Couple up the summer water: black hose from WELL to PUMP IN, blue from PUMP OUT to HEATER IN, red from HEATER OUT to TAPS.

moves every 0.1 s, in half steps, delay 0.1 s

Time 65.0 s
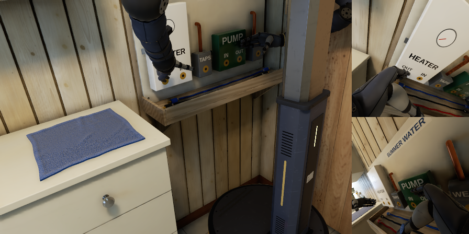C526 R575582567420533449440466573096t515488623i521606624m504606625r487607622l472604602e648542508 L491583509561547563577482439096t515512623i521394624m504394625r487393622l472396602e480511399

hold
R493490492508500491500e519484494 L510500505491498511500
R483476478519500479500e547460489 L525502511477496533500
R477466468525500473500e555448480 L535504512467494546500
R478462465526500471500 L537504511463492550500
R476464466526500471500 L534506514463490550500e684570544
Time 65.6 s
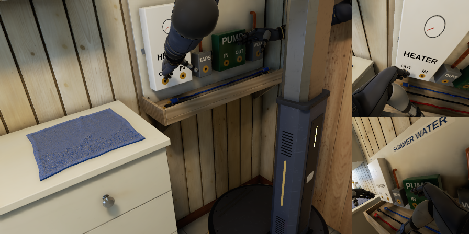C526 R571578562427551455435466568096t515488623i521606624m504606625r487607622l472604602e656535506 L496585511545571555582492443096t515512623i521394624m504394625r487393622l472396602e504522396

R471464469528500470500 L531508517461490548500
R471468474523500474500 L524508517467492542500
R479476480519500479500 L519506513475494533500e601516554
R489486487511500488500 L514504506483498520500e552506532
R496494493505500496500 L507502502494500508500e518502511
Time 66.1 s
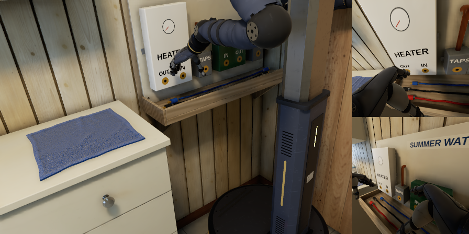C526 R566571556442575468427470561096t515488623i521606624m504606625r487607622l472604602e662525501 L502587514511594533586508450096t515512623i521394624m504394625r487393622l472396602e545534409

hold
L498500501500500500500
hold
hold
B499500498
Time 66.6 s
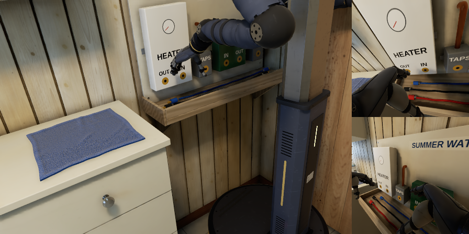C526 R565570555442576469427469561096t515488623i521606624m504606625r487607622l472604602e662525500 L502587514509595531586509449096t515512623i521394624m504394625r487393622l472396602e548534411

B497500491
B493500482
B489500472
B486500463
B483501455
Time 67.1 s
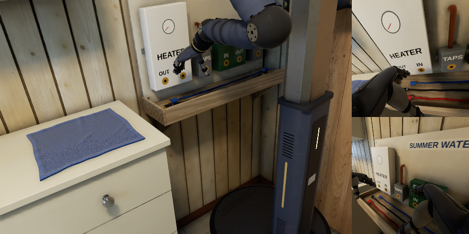C526 R571571553441576472431469565096t515488623i521606624m504606625r487607622l472604602e664525493 L505587516511594531583509444096t515512623i521394624m504394625r487393622l472396602e546535410

L502500499 B481501447
R502498499 B478501441
R502498499500502500500 L500500500 B476502435
B473502429
B471502426
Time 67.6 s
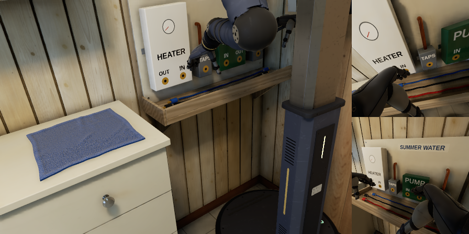C526 R593570543436575486447470579096t515488623i521606624m504606625r487607622l472604602e670524466 L520587520517594528568509428096t515512623i521394624m504394625r487393622l472396602e537535409

R499500498 B470502423
B470502419
L500500500 B469503418
B468503417
B469503419
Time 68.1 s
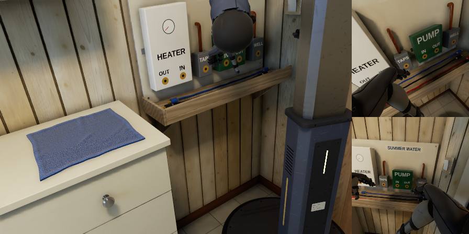C526 R617570521435575506473469591096t515488623i521606624m504606625r487607622l472604602e668524425 L541587521525594521544509411096t515512623i521394624m504394625r487393622l472396602e525535409

B470502421
B471502424
B471502426
B473502429
B476502435
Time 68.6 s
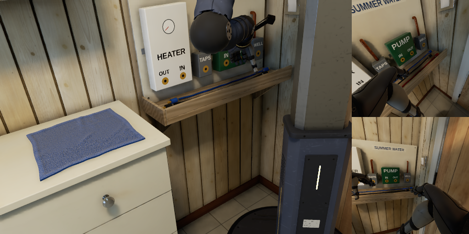C526 R632570496438575523498469595096t515488623i521606624m504606625r487607622l472604602e654524387 L559587516529595514519509402096t515512623i521394624m504394625r487393622l472396602e513535413

B478502442
B481502450
L499500503 B484501458
B487501466
B490501473
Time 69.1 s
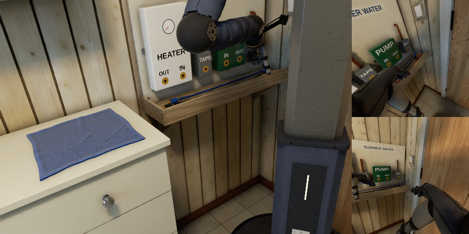C526 R640570473445575536519469593096t515488623i521606624m504606625r487607622l472604602e638524363 L572587508532594508497509400096t515512623i521394624m504394625r487393622l472396602e505535418

B493501481
B497501491
R499500504500498500500 L499500503 B498501501
R499500504 B496501512
B493501524
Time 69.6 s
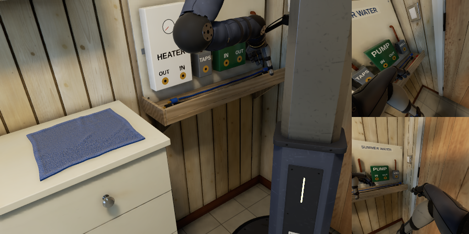C526 R640570468446575538522469593096t515488623i521606624m504606625r487607622l472604602e633525357 L574587506532594506493509401096t515512623i521394624m504394625r487393622l472396602e503535419

L499500496 B490500536
B486500547
B483500557
L497500499 B480499566
R500500500 B478499574
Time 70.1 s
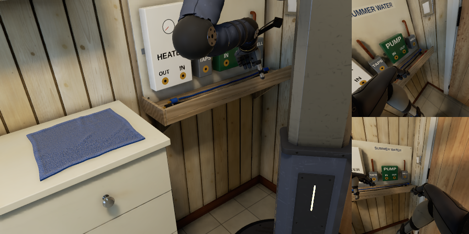C526 R631570470441575529507469595096t515488623i521606624m504606625r487607622l472604602e641525358 L560587497531594511508509401096t515512623i521394624m504394625r487393622l472396602e503534403

R498500501 B477499580
B476498584
B475498586
B475498586
B476498584
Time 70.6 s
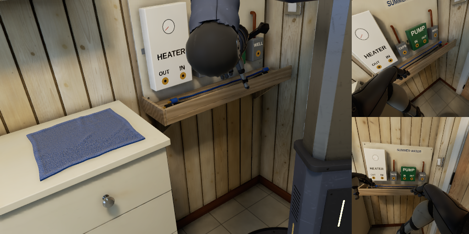C526 R614570470435575511480469593096t515488623i521606624m504606625r487607622l472604602e654525365 L539587476527594519536509407096t515512623i521394624m504394625r487393622l472396602e510534371

L502500499500498500500 B477498580
B478498574
L501500502500500500500 B480498567
B483499558
R501500502 B486499548
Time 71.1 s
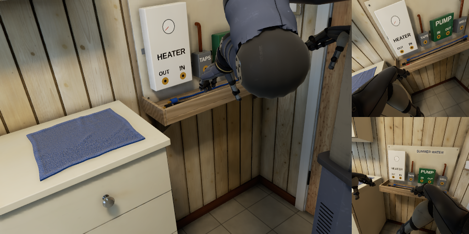C526 R599570466435575494456469585096t515488623i521606624m504606625r487607622l472604602e666525376 L525587452520594526560509420096t515512623i521394624m504394625r487393622l472396602e526534342

B488499537
B492499526
L501500502 B496499513
R503500501 L501500504
hold
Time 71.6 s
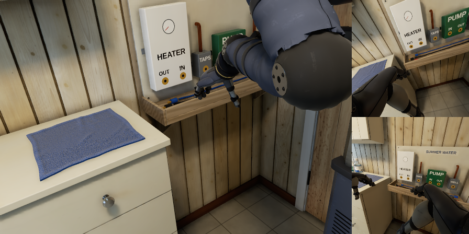C526 R594570463436575487448469580096t515488623i521606624m504606625r487607622l472604602e670525382 L521587442518594528568509427096t515512623i521394624m504394625r487393622l472396602e535534331

hold
hold
R499500498
hold
hold
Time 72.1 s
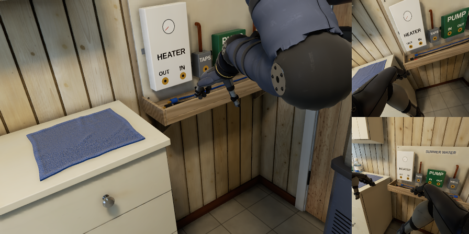C526 R594570463436575487448469580096t515488623i521606624m504606625r487607622l472604602e670525382 L521587442518594528567509427096t515512623i521394624m504394625r487393622l472396602e535534331

L500500500
hold
hold
R500502500 L500502500 B500500500
R500512500e500512500 L500512500e500512500
R500524500e500526500 L500524500e500526500
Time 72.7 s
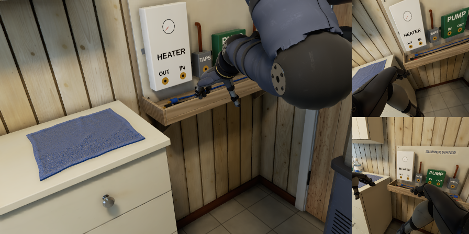C526 R594571464436575487448469580096t515488623i521606624m504606625r487607622l472604602e670525382 L521587442518594528567509427096t515512623i521394624m504394625r487393622l472396602e535534331

R500536500e500538500 L500536500e500538500
R500546500e500542500 L500546500e500542500
R500554500e498546501 L500554500e501544502
R500552500e498544501 L500552500e501544502
R500542500e500542500 L500542500e500542500
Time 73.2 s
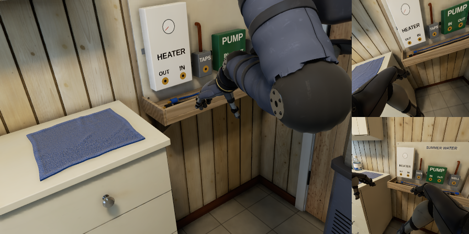C526 R594581464436575487448469580096t515488623i521606624m504606625r487607622l472604602e670534382 L521598442518594528567509427096t515512623i521394624m504394625r487393622l472396602e535544331

R500540500e500542500 L500540500e500542500
R500542500e500542500 L500542500e500542500
R500540500e500540500 L500540500e500542500
R500538500e500540500 L500538500e500540500
R500538500e500540500 L500538500e500540500
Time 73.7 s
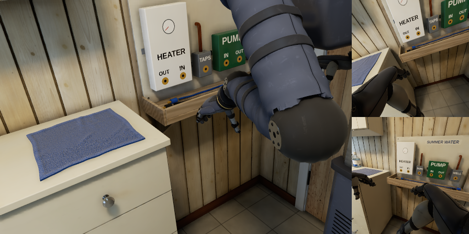C526 R594593464436575487448469580096t515488623i521606624m504606625r487607622l472604602e670546382 L521610442518594528567509427096t515512623i521394624m504394625r487393622l472396602e535555331

R500542500e500540500 L500542500e500542500
R500542500e500542500 L500542500e500542500
R500542500e500542500 L500542500e500542500
R500538500e500540500 L500538500e500542500
R500536500e502540499 L500536500e500540500
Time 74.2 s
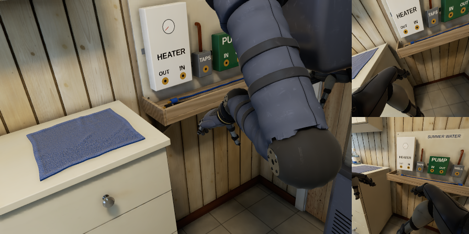C526 R594604464436575487448469580096t515488623i521606624m504606625r487607622l472604602e670557382 L521621442518594528567509427096t515512623i521394624m504394625r487393622l472396602e535566331

R500526500e504536499 L500526500e499538498
R500514500e502522499 L500514500e499524498
hold
hold
hold
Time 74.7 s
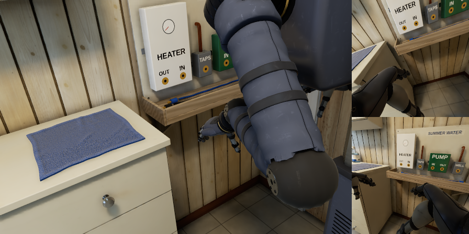C526 R594609464436575487448469580096t515488623i521606624m504606625r487607622l472604602e670564382 L521626442518594528567509427096t515512623i521394624m504394625r487393622l472396602e535574331

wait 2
Lm500502500
Li498500500m500519499r500511501l500502501
Li496500500m500544485r500542494l502524507
Li495500500m502555462r502564467l506554496
Lm502542456r503551448l507561468
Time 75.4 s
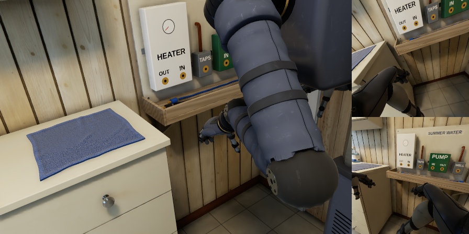C526 R594610464436575487448469580096t515488623i521606624m504606625r487607622l472604602e670564382 L521626442518594528567509427086t515512623i518395624m504427618r487422620l473410608e535574331

Li498500500m502518469r502524456l504538454
Lr501504479l502512463
Lm500501494l500500483
Lm500500495r500499495l501500494
Rm500498500
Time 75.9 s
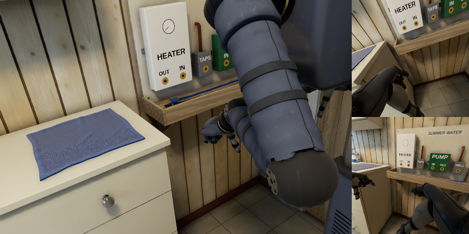C526 R594610464436575487448469580096t515488623i521606624m504606625r487607622l472604602e670564382 L521626442518594528567509427072t515512623i516395624m506457577r490461570l479461561e535574331

Ri498500500m500481499r500489501l500498501 Lr500500498
Ri496500500m500456485r500458494l502476507 Lr500500499
Ri495500500m502445462r502437467l506446496
Rm502458456r503449447l507439468
Ri498500500m502482468r502476456l504462454
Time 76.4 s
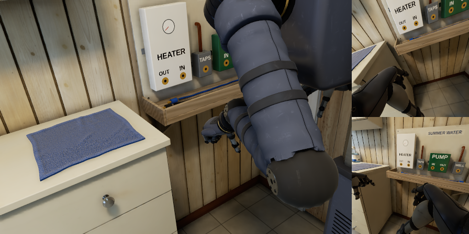C526 R594610464436575487448469580076t515488623i517605624m505553600r488551603l476563606e670564382 L521626442518594528567509427072t515512623i516395624m506456574r490460567l479461559e535574331

Rr501496479l502488463
Rm500499494l500500483
Rt500501500i500499500m500500496r500501495l501500494 Lt500499500i500501500
R498498532509496495500t500509501i500491501 Lt500491501i500509501
R493496582525488486500t500513501i500488501 Lt500488501i500512501
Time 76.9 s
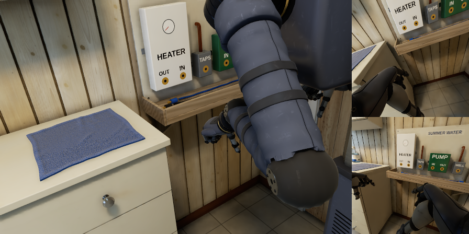C526 R594610464436576487448469579070t515489623i516604624m506544575r490540568l479539560e670564382 L521626442518594528567509427071t515511623i516396624m506456574r490460566l479461559e535574331

R491494616532484477500t500515501i500485501 Lt500485501i500516501
R492494626532488475500t500513500i500486500e500574618 Lt500487500i500514500
R494490626531492473500t500513500i500487500e486566614 Lt500487500i500513500
R495488621528496470500t500514500i500488500 Lt500486500i500513500
R496488619526500469500t500513500i500488500 L485486526501508508500t500487500i500513500e457524518
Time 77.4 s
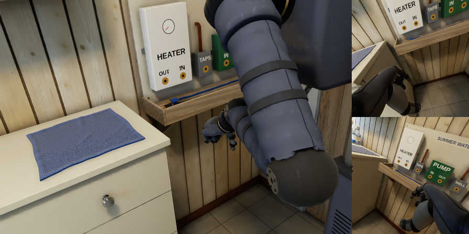C526 R593608496454589504432462563038t515510624i516582625m506544575r490540566l479539559e671581408 L521626443518594528567509427038t515490624i516418625m506456574r490460566l479461559e535574331

R499488622525504467500t500510500i500489500 L464462570501518523500t500490500i500511500e415558555
R498486625522508465500t500508500i500495500 L448444599498524534500t500491500i500504500e403578590
R500486624520512464500t500502500i500496500 L443438603494526540500t500502500
R504484623517516463500t500502500i499498500 L442438601487524544500t501489498i501514497m500500498r500500498l500499499
R505480620517520463500t500503499i500495499e441508605 L439438597479520547500t500498500i499502500m501500500r500500499l500499500
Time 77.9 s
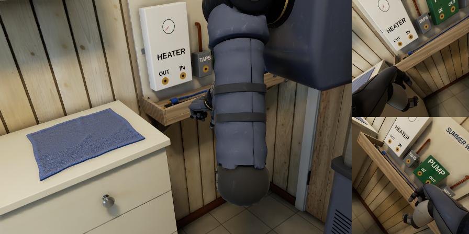C526 R595605529485596524425473561019t515523624i516570625m506544574r490540566l479539559e664590439 L510615463497597524549522416021t515479624i516429625m506456574r490460566l479461559e517588348

R506478622517524461500t501515496i501485496m500500497r500500497l500501498e434502601 L431448600472510549500t501485497i501512497m500500499r500500499l500500499
R506480622516526457500t500504499i500496499m500500499r500500499l500501500e429492600 L424458604465500549500t499502501i499494502m500500501r500500501l500500501
R505476620517528455500t501510498i501490498m500500498r500500498l500501499 L428464609458486547500i499495501
R507474620521530453500t499493502i499509502m500500502r500500502l500500501 L436462615454476546500
R505484612521530455500i499508502 L455466615457470541500
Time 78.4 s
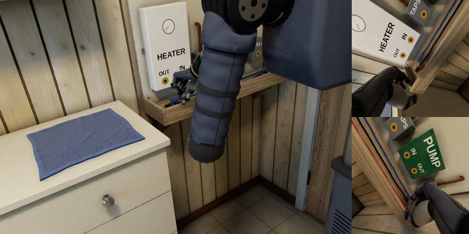C526 R598599562529589536435491575004t516533622i516559623m506544572r490540564l479540558e647589467 L490603489456589493540512409015t515474624i515432625m506456574r490460566l479461559e505597394

R498502606520526458500 L471478612465472536500
R490524581517516469500 L481504590477480526500
R485546551510506484500 L482536556492490513500e503472554
R485552524 L486548528
R487538511 L489538512
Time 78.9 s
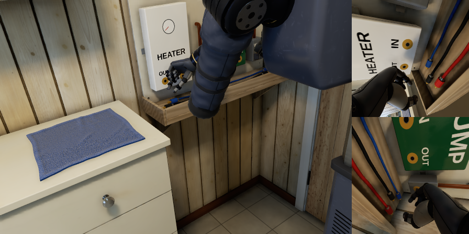C526 R599603585558572539447497585016t515525624i515569625m506544574r490540566l478539559e631583483 L482603511440571463555503416016t515475625i515431625m506456574r490460566l479461560e508586431

R493520504 L496522508502502499500
R498510501
L501502502
hold
hold
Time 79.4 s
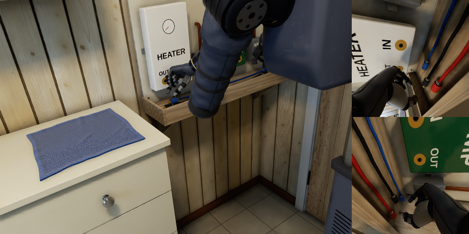C526 R597607586557572539446497584016t515525624i515569625m506544574r490540566l478539559e629583483 L481607513440572464554503416017t515475625i515431625m506456574r490460566l479461560e508585432

hold
R492522513500504500500 L493522511
R485544524500508500500 L486544521
R483556524500508500500 L485556524
R487554519500506500500 L488554521
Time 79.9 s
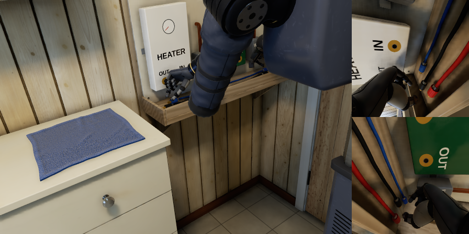C526 R595613589559572537449497586016t515525624i515569625m506544574r490540566l478539559e626582484 L479613515440572464554503416017t515475625i515431625m506456574r490460566l479461560e508585433

R495544510 L493544511
R499532503t500504500i500496500 L499532503t500494500i500504500
R499520498t500505500i500495500 L502520499i500505500
R499512498i500495500 L502512499t500494500i500505500
Rt500504500i500494500 Lt500495500i500505500
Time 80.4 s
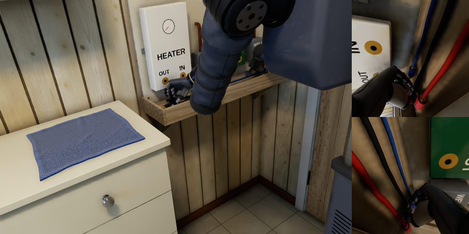C526 R594622591559572536451497587011t515529624i515565626m506544574r490540566l478539559e621580485 L478622518440572465554503416010t514470625i515435625m506456574r490460566l479461560e509584434

Rt500504500i500494500 L499502498t501495500i500501500
Rt500499500i500498499 Lt501496499i501505499
Rt501507498i501492497m500500499r500500499 Lt502489496i502512496m500500498r500500497l500500498
R502494499t502515495i503485494m500500497r500500497l500500497 L499496498t502483493i503520493m500500497l501500497
R505468490502496499500t502521493i503482493l501500497 L506468492503504501500t502481493i503520493m500500497r500500497
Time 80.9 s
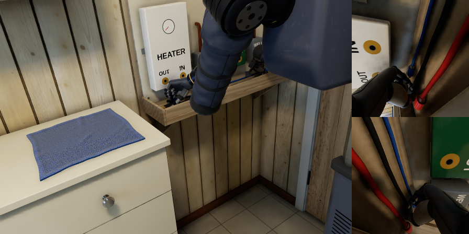C526 R594623590559572536451497587008t515530624i515561625m506544574r490540566l478539559e621580485 L478623517440572465554503416006t515467624i515436625m506456573r490460565l478461559e509584434

R510436480503490501500m500500497r500500497 L515434481503506501500m500500497r500500497l501499497
R521404462503486501500i503482494m500500497r500500497l501501498 L526404464503508503500m500500497r500500497
R532388448500484500500t502519494m500500497l501501498 L535388451505512503500m500500497r500500497l500500498
R541394432497484497500m500500497r500500497l500500498 L547396432505516503500m500500497r500500497l500500498e485522452
R548408420492482494500m500500497r500500497l500500498e584502479 L558412418505520503500e485524446
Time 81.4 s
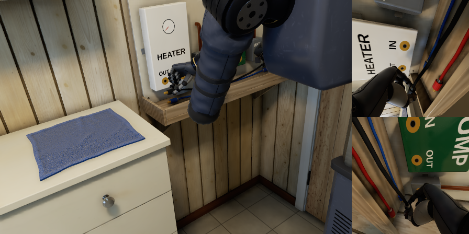C526 R599602582555572543442496581006t515531624i516561625m506544569r490540561l479540555e632584481 L484601509436572473546508412006t515467624i515437625m506456568r490460561l479460555e507588427

R544434416482478485500e580492489 L577436419505532503500m500500497r500499497l500499498
R536458428476470476500i502481493m500500497r500501497l500501498 L596456431503546503500
R517488461473464469500 L613484474501558502500m500500497l500499498
R502508493474460466500m500500497l500501498 L621506518498564501500
R493518517477460468500 L621516549496564501500m500499498r500499499l500499499
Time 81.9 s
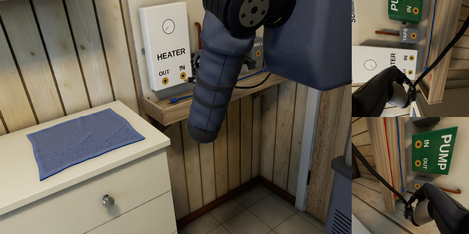C526 R607590565556569546424521562006t515531624i515561625m506544565r490541557l478541552e651581479 L508589496430571503508512401006t515467624i515437625m507456564r490459557l478459552e505594412

R490520526480460471500m500501498r500501499l500501499 L617518563496562499500e507492527
R488518529484456471500 L610518574496560499500e503486543
R486516530489452472500 L600516583494558502500r499499499e503480554
R488514533492448475500r499501499 L589514595494556502500e502472566
R489514537495444478500 L578516605494552502500
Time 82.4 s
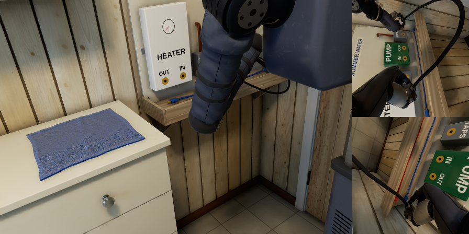C526 R604594573553560559417551523007t515531624i515561625m506545563r490542556l478542551e652573488 L537593515439571536455506411006t515467624i515437625m507455563r490458556l478458551e508591420

R489516539498440480500 L570516614494550502500
R489514539500440481500 L563516616494550502500
R490514541501440483500 L547516621496544501500e479418599
R491514543501440485500 L527516624498538501500e467394607
R492512540501448491500 L501514609499526498500e474398590
